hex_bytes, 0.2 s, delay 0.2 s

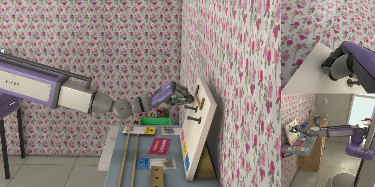R 163 382 1222, 92 39 11, 39 -92 -1, 0, tips 16 40 122, 23 54 121, 6 47 120, -8 30 67, -17 30 60. Base. Camera 552, 0 28 96, 100 0 0

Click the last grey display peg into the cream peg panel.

8128077B97E88087FBFF5800800800800800800800800800800800800800800800800800800
